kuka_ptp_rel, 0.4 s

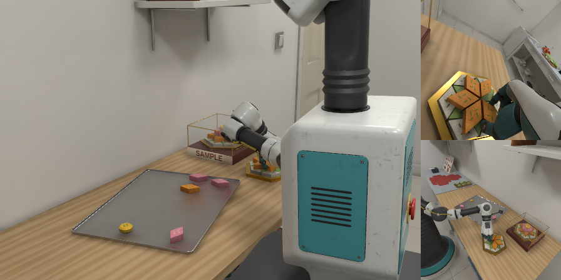R joints 41 44 50 -5 -100 95, 382 -708 42, 0 -3 -100, -60 -80 2, 17, tips 15 24 124, 15 67 126, 7 45 66, -10 41 59, -22 40 54. Torso joints 315. Base. Camera -116 653 610, 45 -84 -32, -88 -47 -2

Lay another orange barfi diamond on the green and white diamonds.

PTP_REL {A1 0.20, A2 -0.13, A3 -0.60, A4 -0.18, A5 0.46, A6 0.02}
GRIP(19.1)
SET_thumb({thumb_x -0.4, thumb_y -8.7, thumb_z 1.0})
SET_index({index_x -0.5, index_y 7.6, index_z 1.2})
